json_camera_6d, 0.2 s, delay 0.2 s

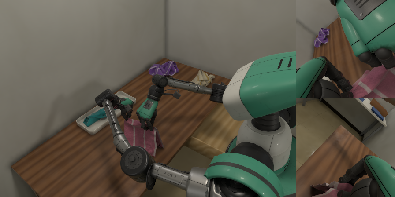R 6 134 1067, 2 79 61, -59 50 -63, 0, tips 14 34 124, 26 47 125, 6 50 126, -10 43 56, -22 41 51. L -97 89 1124, 5 75 66, -53 57 -62, 0, tips 13 -35 125, 20 -47 125, 7 -48 126, -10 -43 56, -22 -42 51. Base. Camera 1708, -4 -78 -62
{"right": {"position": [0.006, 0.134, 1.067], "rotation": [0.806, 0.345, -0.480, -0.591, 0.500, -0.633], "gripper": 0.000, "thumb": [0.014, 0.034, 0.124], "index": [0.026, 0.047, 0.125], "middle": [0.006, 0.050, 0.126], "ring": [-0.010, 0.043, 0.056], "little": [-0.022, 0.041, 0.051]}, "left": {"position": [-0.097, 0.089, 1.124], "rotation": [0.844, 0.321, -0.430, -0.535, 0.575, -0.619], "gripper": 0.000, "thumb": [0.013, -0.035, 0.125], "index": [0.020, -0.047, 0.125], "middle": [0.007, -0.048, 0.126], "ring": [-0.010, -0.043, 0.056], "little": [-0.022, -0.042, 0.051]}, "base": [0.000, 0.000, 0.000]}

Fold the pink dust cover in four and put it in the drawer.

{"right": {"position": [0.015, 0.106, 1.039], "rotation": [0.806, 0.340, -0.485, -0.592, 0.486, -0.643], "gripper": 0.000, "thumb": [0.019, 0.065, 0.111], "index": [0.019, 0.034, 0.119], "middle": [0.005, 0.036, 0.117], "ring": [-0.010, 0.042, 0.056], "little": [-0.021, 0.041, 0.051]}, "left": {"position": [-0.089, 0.062, 1.096], "rotation": [0.844, 0.319, -0.430, -0.533, 0.585, -0.612], "gripper": 0.000, "thumb": [0.019, -0.066, 0.111], "index": [0.019, -0.035, 0.119], "middle": [0.004, -0.033, 0.117], "ring": [-0.010, -0.043, 0.055], "little": [-0.021, -0.041, 0.052]}, "base": [0.000, 0.000, 0.000]}
